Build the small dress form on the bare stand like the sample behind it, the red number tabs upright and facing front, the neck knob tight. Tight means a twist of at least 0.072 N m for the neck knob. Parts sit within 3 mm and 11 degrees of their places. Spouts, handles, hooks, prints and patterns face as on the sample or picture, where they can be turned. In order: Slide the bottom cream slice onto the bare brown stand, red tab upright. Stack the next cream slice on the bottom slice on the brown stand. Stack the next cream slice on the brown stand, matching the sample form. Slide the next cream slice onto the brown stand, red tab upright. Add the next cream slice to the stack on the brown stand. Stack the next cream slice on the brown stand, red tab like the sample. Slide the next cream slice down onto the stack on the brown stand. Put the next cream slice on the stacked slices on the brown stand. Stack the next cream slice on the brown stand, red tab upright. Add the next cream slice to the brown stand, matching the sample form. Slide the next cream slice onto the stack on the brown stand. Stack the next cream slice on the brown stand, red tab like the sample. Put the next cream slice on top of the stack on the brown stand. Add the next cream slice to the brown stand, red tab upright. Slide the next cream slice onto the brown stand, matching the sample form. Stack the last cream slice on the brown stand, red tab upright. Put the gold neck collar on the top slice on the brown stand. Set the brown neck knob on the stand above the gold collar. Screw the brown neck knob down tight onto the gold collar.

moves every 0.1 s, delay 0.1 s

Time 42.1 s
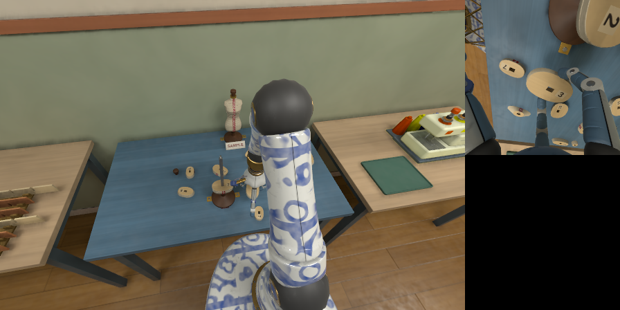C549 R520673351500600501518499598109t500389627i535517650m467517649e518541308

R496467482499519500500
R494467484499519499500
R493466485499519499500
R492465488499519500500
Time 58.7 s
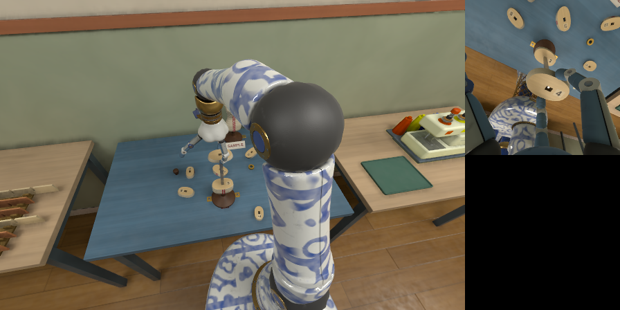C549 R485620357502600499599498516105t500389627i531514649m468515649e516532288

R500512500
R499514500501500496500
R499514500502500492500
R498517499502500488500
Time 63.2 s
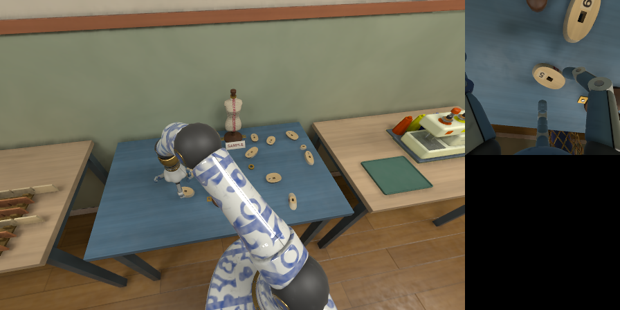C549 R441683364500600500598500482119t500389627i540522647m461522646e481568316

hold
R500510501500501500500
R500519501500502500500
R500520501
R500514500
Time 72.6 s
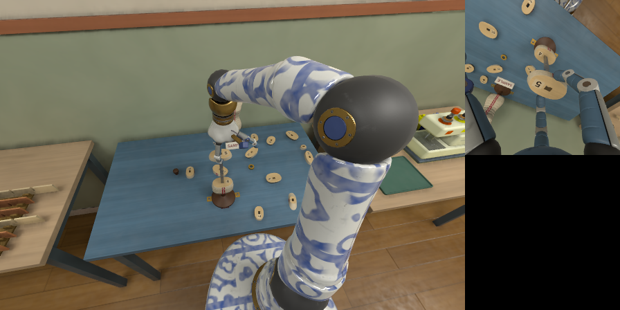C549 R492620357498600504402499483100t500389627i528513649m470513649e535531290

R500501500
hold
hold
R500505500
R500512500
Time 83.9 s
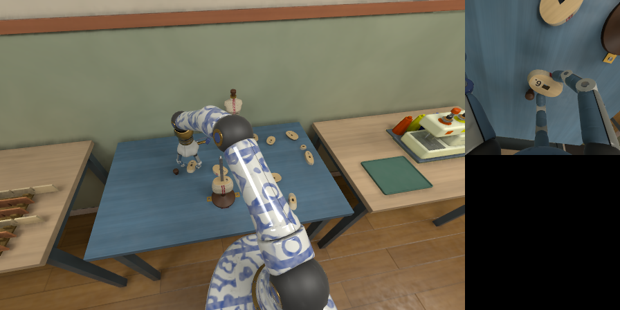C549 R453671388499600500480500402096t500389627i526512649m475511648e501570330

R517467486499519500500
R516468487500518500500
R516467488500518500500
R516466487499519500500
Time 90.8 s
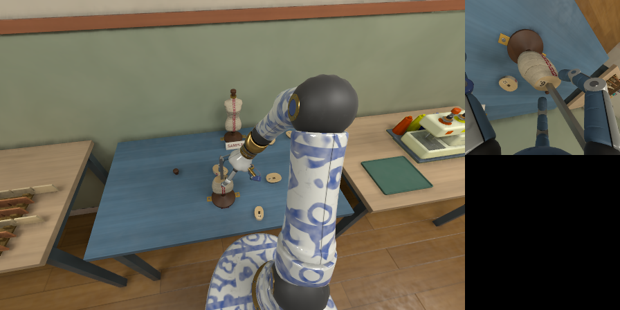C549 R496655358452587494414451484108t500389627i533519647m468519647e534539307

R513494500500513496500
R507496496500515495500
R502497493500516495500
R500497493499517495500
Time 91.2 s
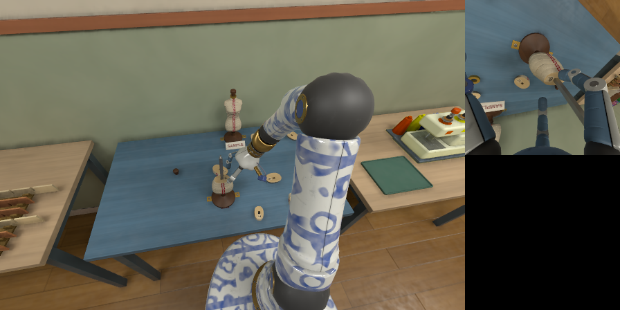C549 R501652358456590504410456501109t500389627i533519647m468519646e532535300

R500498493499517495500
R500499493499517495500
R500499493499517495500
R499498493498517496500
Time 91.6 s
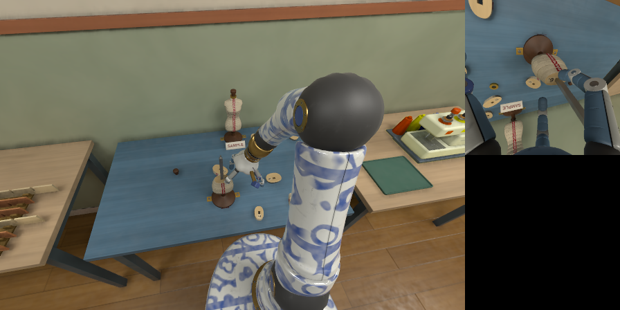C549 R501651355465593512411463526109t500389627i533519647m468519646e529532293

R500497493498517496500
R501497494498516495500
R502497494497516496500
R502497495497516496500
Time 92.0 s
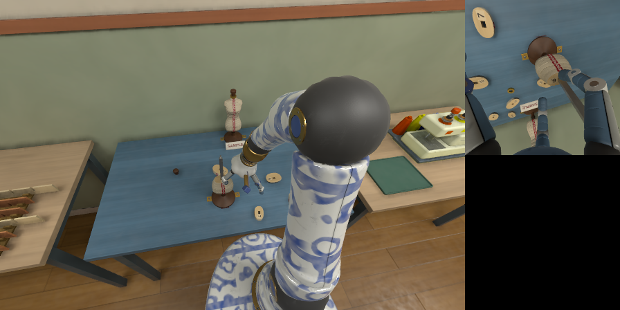C549 R502650352475595517418470548109t500389627i533519647m468519646e526530287

R502498496498513497500
R501499497498509498500
R501500498499505499500
hold
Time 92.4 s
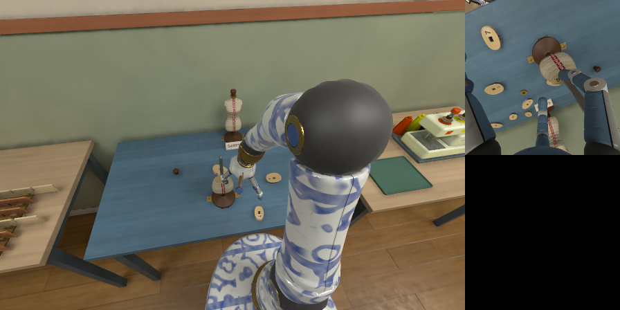C549 R503650351482597518427474563109t500389627i533519647m468519646e525530285

R500500500
hold
hold
B498495500
B495485500
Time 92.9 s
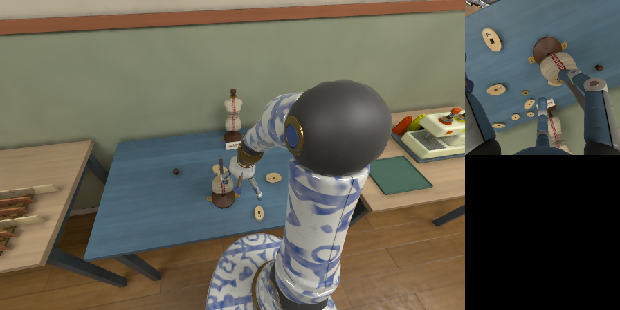C549 R503650351482597518427474563109t500389627i533519647m468519646e526530285

B491475500
B488467500
B487462499
B486460499
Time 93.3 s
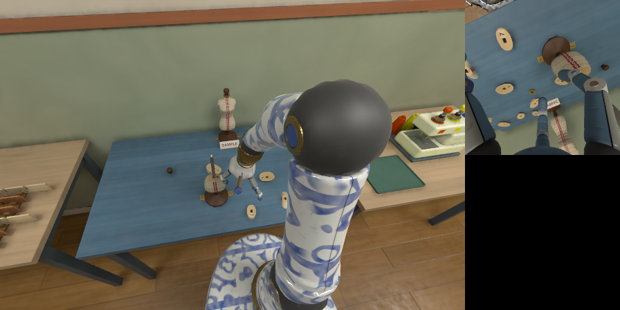C549 R503650351482597518427474563109t500389627i533519647m468519646e527530285

B486461500
B487464500
B489470500
B493479500
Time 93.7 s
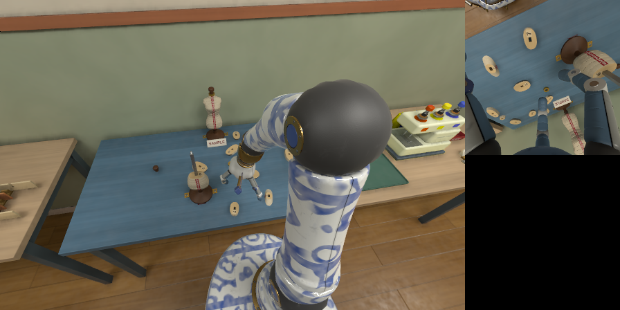C549 R503650351482597518427474563109t500389627i533519647m468519646e526530285

B497490500
hold
hold
hold
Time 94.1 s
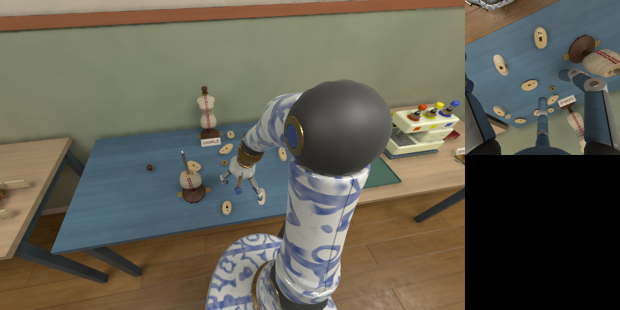C549 R503650351482597518427474563109t500389627i533519647m468519646e525530285

hold
R498505497499505499500
R495512494498510498500
R493516493497514497500
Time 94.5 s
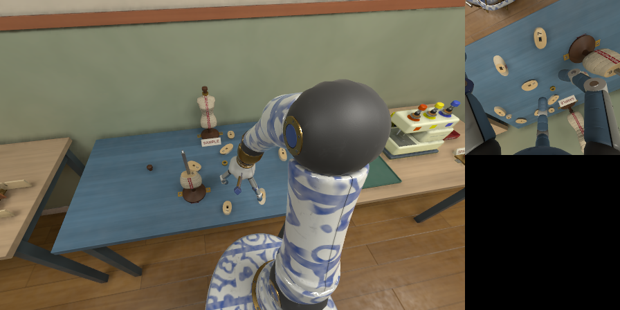C549 R502651350484597518430476567109t500389627i533519647m468519646e523530286

R493518493496516497500
R493520493496517498500
R494520493496517498500
R495520494496517498500
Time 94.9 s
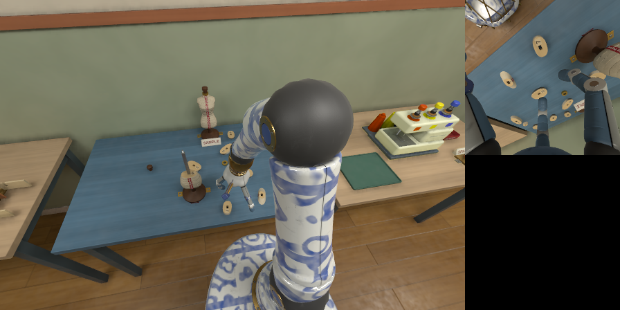C549 R499660347491598515448482584109t500389627i533519647m468519646e516533291

R494520494496517498500
R494520494496517498500
R494520493495517499500
R494520492495517499500
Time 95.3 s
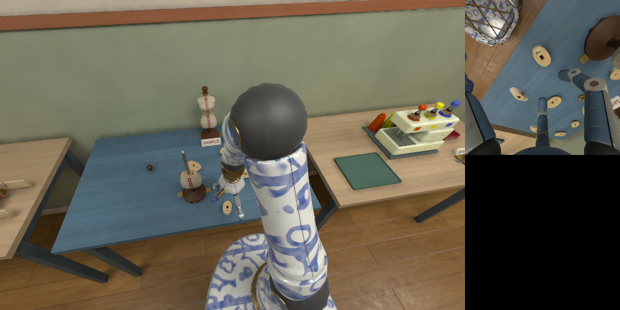C549 R497669344498599510471490595109t500389627i533519647m468519646e507538297

R493519492495517500500
R493519493496516500500
R495519494496515500500
R497518496497512500500
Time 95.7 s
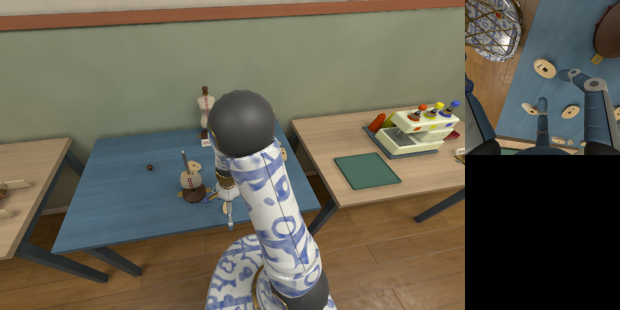C549 R494678340500600503496497600109t500389627i533519647m468519646e499544302

R498515498498508501500
R499509499
hold
R501499500500500500500
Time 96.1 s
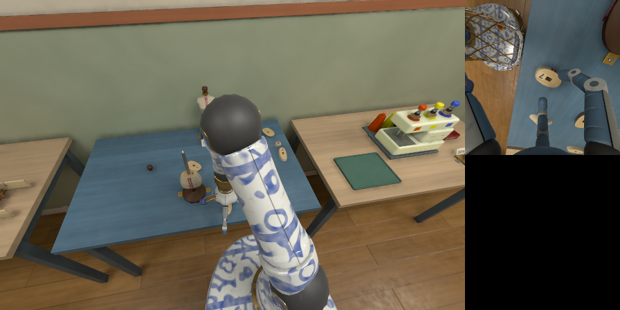C549 R493683339500600501506499600109t500389627i533519647m468519646e498546306

R500499500
hold
R500500500
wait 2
R500510500
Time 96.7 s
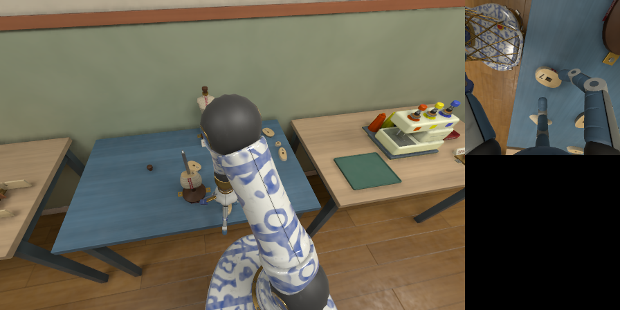C549 R493683340500600501506499600109t500389627i533519647m468519646e498546306

R500520500500501500500
R500521501
R501515500
R500507499
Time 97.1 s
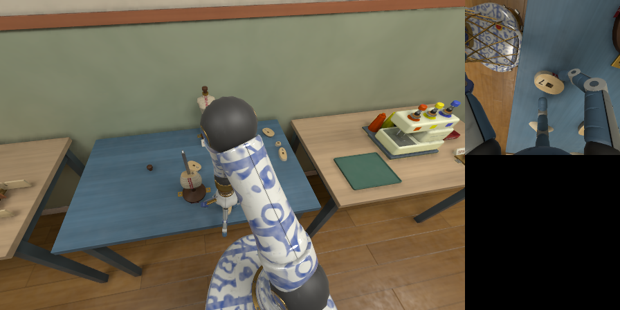C549 R493691340500600500507500600109t500389627i533519647m468519646e497552312

R500502500
hold
hold
Ri492495500m509494500
Ri493496502m506496502
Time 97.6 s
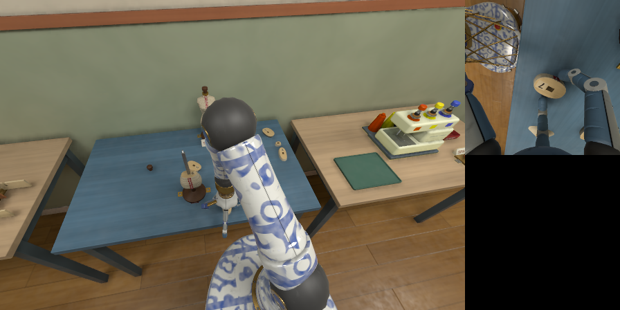C549 R493692340500600501507499600108t500389627i533519647m468519646e497552313

Ri491495500m508495501
Ri490494499m509494499
Ri488493497m511494498
Ri487494497m511494498
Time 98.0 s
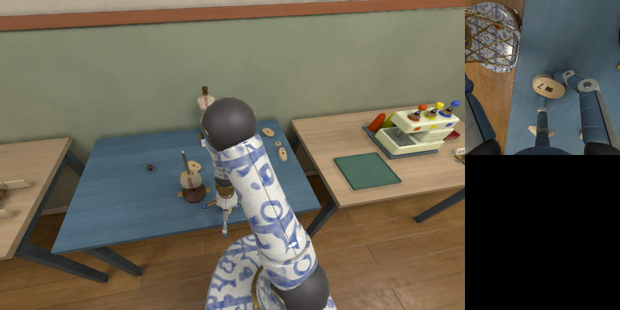C549 R493692340500600501507499600097t500389627i526513648m475513648e497552313

Ri488497497m511497498
Ri488499497m511499498
hold
hold
R499488500500497500500
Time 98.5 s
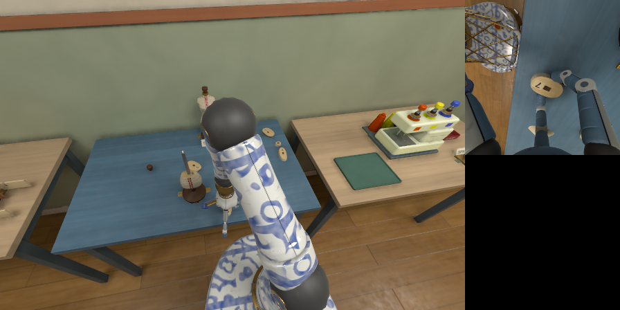C549 R493692340500600501507499600095t500389627i525511648m475511649e497552313

R497476501500494500500
R495469502500489500500
R494467502499484500500
R493466502499482500500
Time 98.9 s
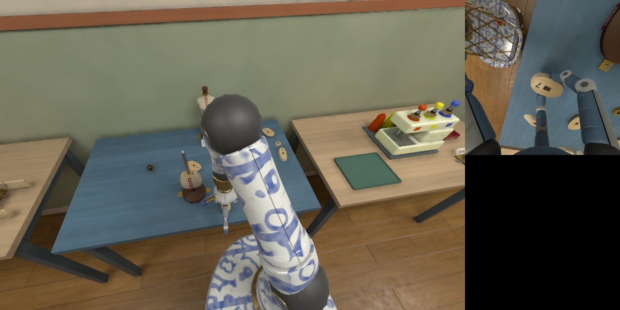C549 R491679340500600500490500600095t500389627i524511648m474511649e500544303

R492466503500481499500
R490466504500481499500
R490467504500482500500
R490467504500482500500
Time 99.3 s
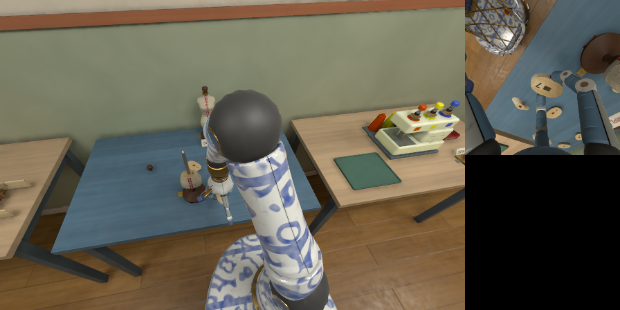C549 R487664342500600501463499593095t500389627i524511648m474511649e505537294

R490467504500482499500
R489467504500482499500
R490468504500482500500
R490468505500481500500
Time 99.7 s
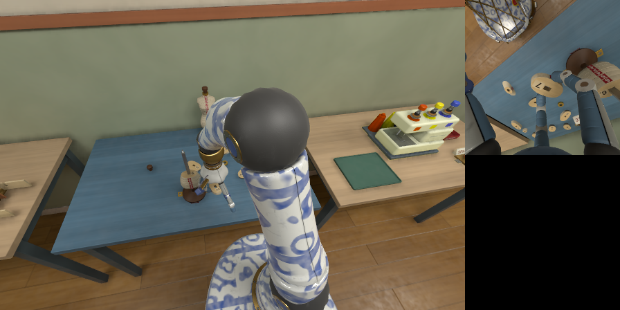C549 R483649343500600501438499579095t500389627i524511648m474511649e510533288

R489468506500481500500
R488467506500482500500
R489467506500482500500
R489468507500482500500
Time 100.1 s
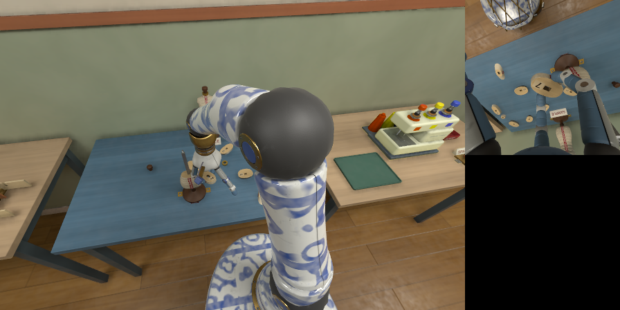C549 R478635346500600501419499558095t500389627i524511648m474511649e513531284

R489468508500482499500
R488469509500482499500
R487469510500481500500
R486472513500482500500
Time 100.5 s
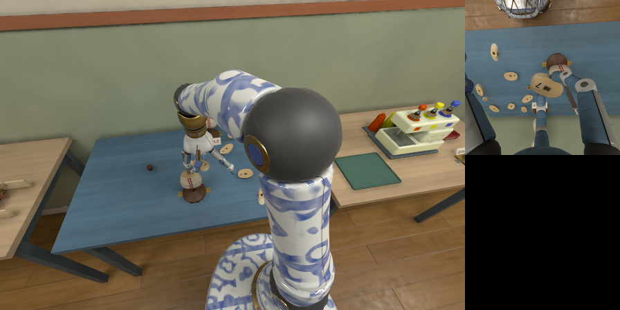C549 R473621350501600502406500533095t500389627i524511648m474511649e514531284

R485475516500482500500
R481480520500482500500e486508513
R478486522500482500500e482511517
R475494522500482500500
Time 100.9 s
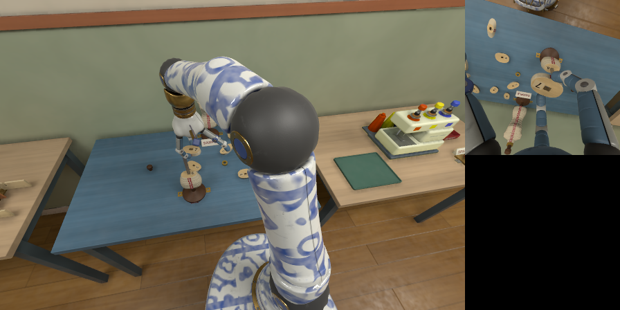C549 R465612358501600501400500506095t500389627i524511648m474511649e508534290

R474500522500483501500
R476504519501488501500
R481505515501494500500
R489503508
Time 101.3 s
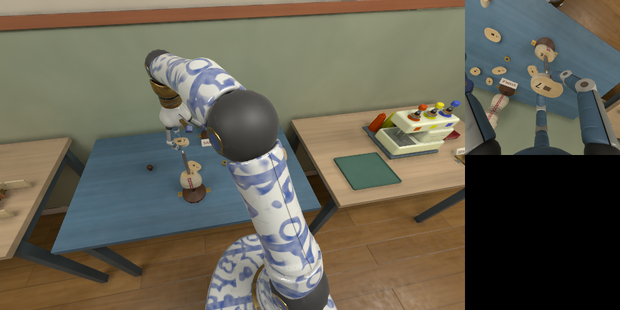C549 R455613366500600501401501487095t500389627i524511648m474511649e501541299

R496501502
hold
R501500499500500501500
R500500500
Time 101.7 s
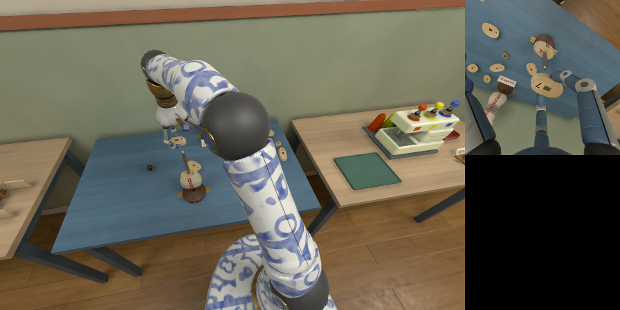C549 R454613367500600502401500487095t500389627i524511648m474511649e500542299

hold
hold
hold
hold
R505501496501499501500
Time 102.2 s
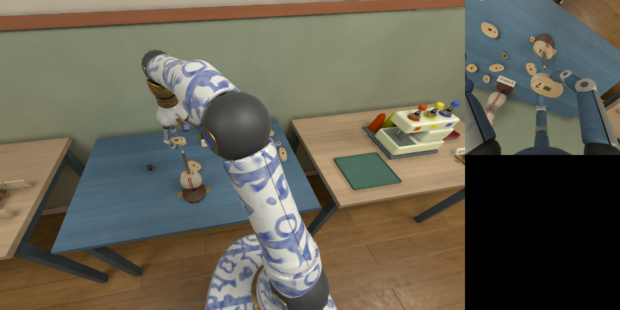C549 R454613367500600502401500487095t500389627i524511648m474511649e500542299

R509502492502498502500
R510503491502498502500
R508505493502499501500
R505507496501500501500
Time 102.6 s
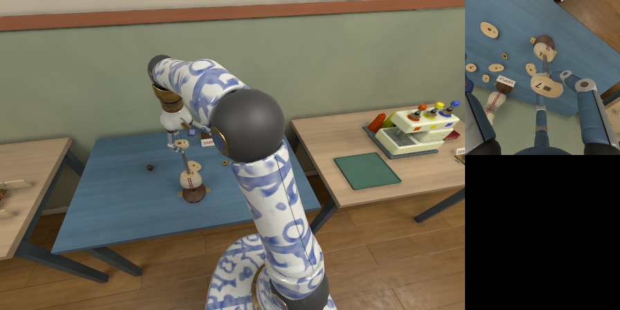C549 R457615364497600505401498485095t500389627i524511648m474511649e505538295

R502508498
R501508500
R500508500
R500507500
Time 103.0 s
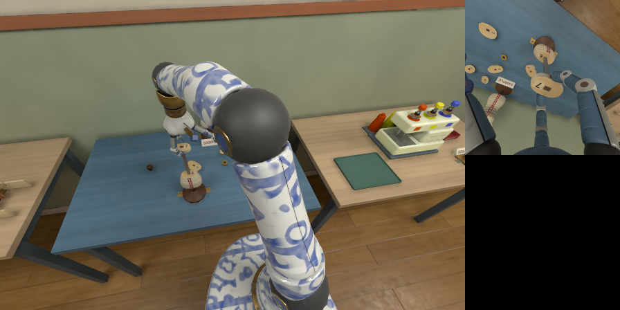C549 R458618363496600505401497485095t500389627i524511648m474511649e505537295

R500506500
R500504500
hold
hold
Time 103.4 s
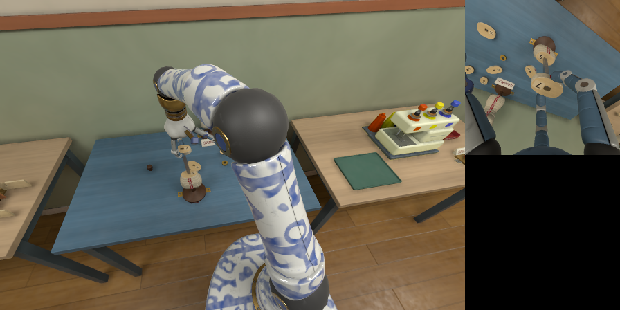C549 R458620363496600505401497485095t500389627i524511648m474511649e504538295

R501506500
R501512500
R501514501500500504500
R501515500499500509500
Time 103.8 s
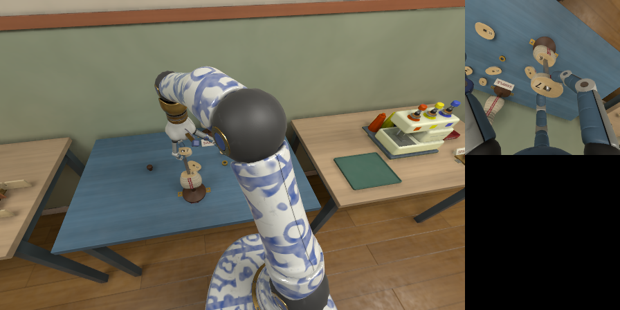C549 R458624363494600505401495485095t500389627i525511648m474511649e505538296

R503517500497500514500
R503520501497500517500
R503521501497500518500
R503522500497500519500
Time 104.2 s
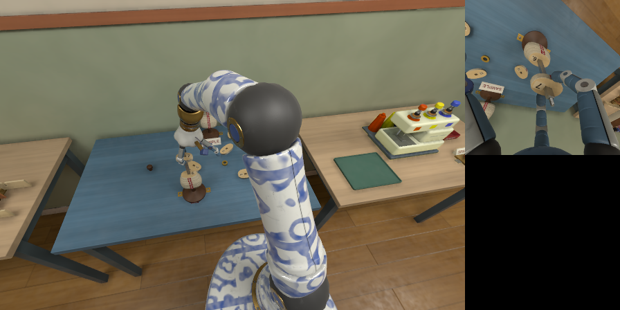C549 R458633363471596500405472485095t500389627i524511648m474511649e511537299

R502526501497500516500
R502531501498500513500
R501538500499500508500e502512522
R501540500
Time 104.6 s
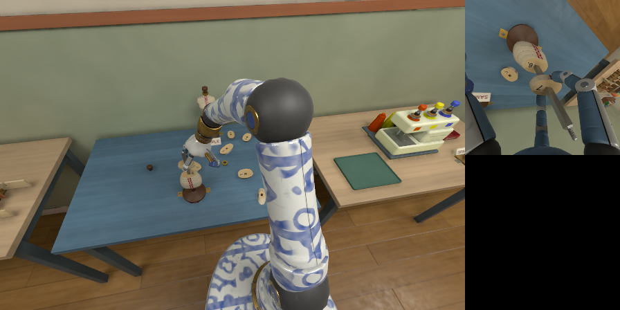C549 R458646364453588498412454486095t500389627i525511648m475512649e515541307

R500532500
R500520500
R500509500
hold
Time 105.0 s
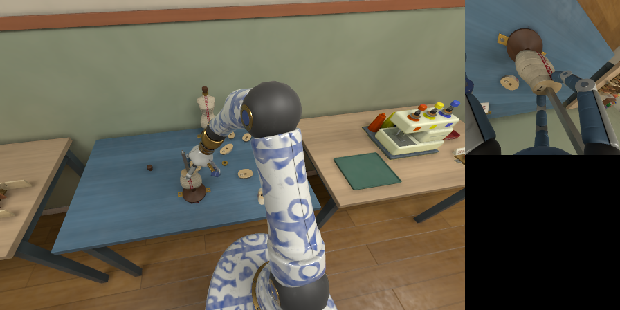C549 R458656364453588498413453486095t500389627i524512648m475512649e514545313

R500501500
hold
Ri509505500m490506500
hold
Ri509505500m490506500
Ri509506499m492505499
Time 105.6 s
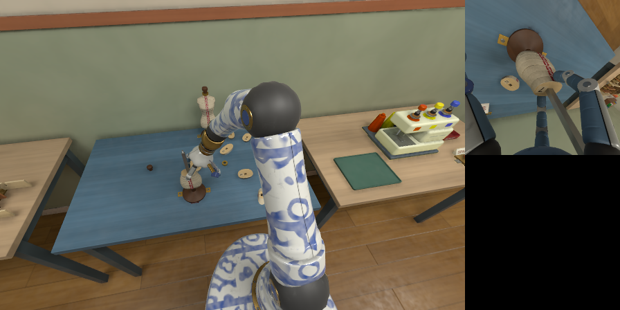C549 R458657364453588498413453486106t500389627i531515648m468516649e514545313

Ri504504499m498502498
Ri501502499m501501498
hold
hold
hold
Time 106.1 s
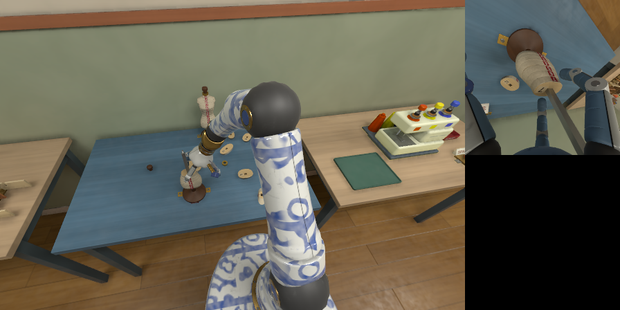C549 R458656364453588498413454486111t500389627i535519647m465519647e514545313

hold
R509491502
R519483503500501500500
R526483505500504499500
R528488508500509497500
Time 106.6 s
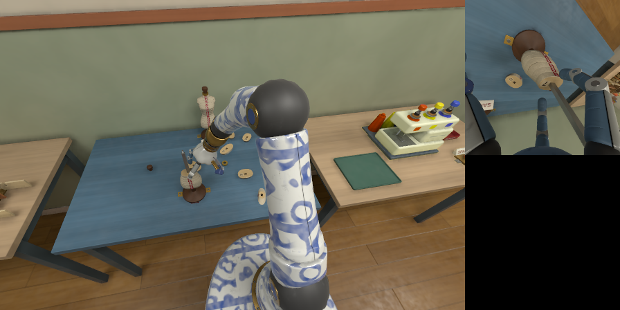C549 R465651365454589499412454489111t500389627i535519647m465519647e518542309

R525492511499513496500
R521495515499516495500
R517499518499516494500
R514502520499516494500
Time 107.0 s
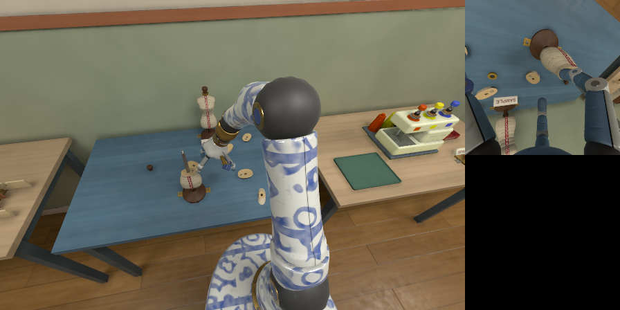C549 R475649371461592507409460509111t500389627i535519647m465519647e518540307

R512505521499517495500
R511507521499517495500
R509509521499517495500
R508510521498517495500
